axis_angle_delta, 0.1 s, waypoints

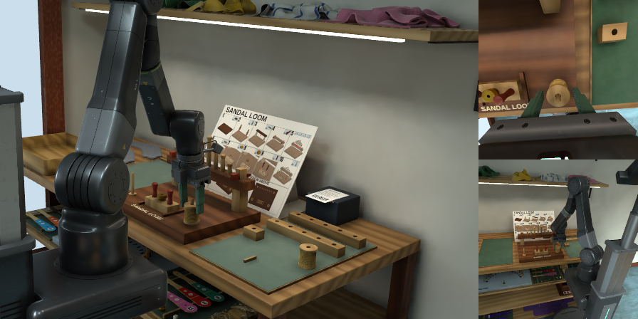R 414 110 84, 8 1 -100, 0 -100 -1, 58. Base. Camera -524 -1056 626, 66 70 -26, 73 -68 5

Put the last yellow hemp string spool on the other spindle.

position: 0.0 0.0 3.0; rotation: -0.65 0.64 -0.41 0.1
base: 0.0 0.0 0.0
